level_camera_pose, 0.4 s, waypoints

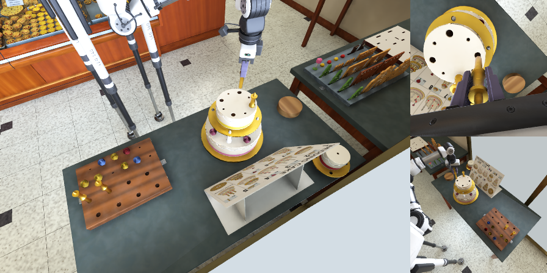R 124 486 595, -1 100 1, 16 -1 99, 23. Base. Camera 825, -3 84 54, 100 3 0
R531622399499600501516499599023 B500500500

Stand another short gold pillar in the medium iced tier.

R530631398500600501516499599013
